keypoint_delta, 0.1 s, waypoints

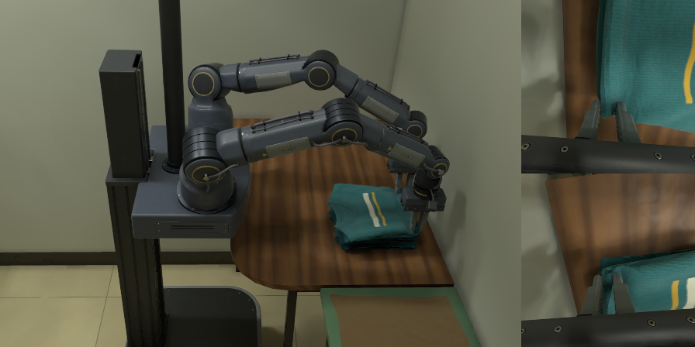R 476 1075 1318, 0 100 4, -100 0 -3, 13. L 470 1076 1495, 0 100 -3, -100 0 -3, 20. Base. Camera 1163, 2 57 82, 100 -3 0

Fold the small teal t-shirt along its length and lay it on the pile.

R504495500516500500484500498 L504494499492500501505501502 B500499500
